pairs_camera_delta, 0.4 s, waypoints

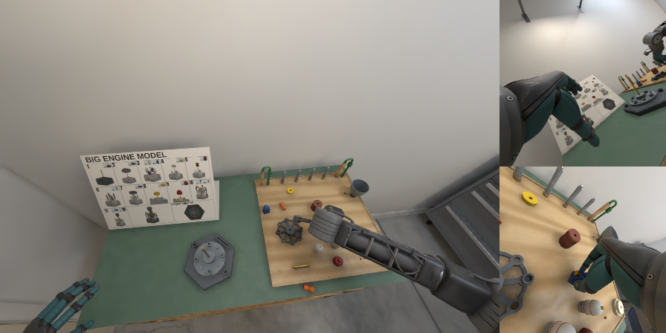R 288 222 692, 22 71 67, 55 -66 52, 12, tips 15 27 125, 15 64 126, 7 44 74, -10 40 66. L -390 344 456, 34 -13 93, -27 93 23, 96, tips 15 12 123, 21 -106 124, 4 -106 125, -13 -107 122. Base. Camera 721, 0 -62 -78

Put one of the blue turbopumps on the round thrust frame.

R: position x=+0 y=-1 z=-2 grip=-12 thumb thumb_x=+0 thumb_y=+14 thumb_z=-4 index index_x=+2 index_y=-15 index_z=-5 middle middle_x=+0 middle_y=+0 middle_z=-3 ring ring_x=+0 ring_y=+0 ring_z=-3 | L: position x=+0 y=+0 z=+0 | base forward=+0 left=+0 turn_left=+0.0
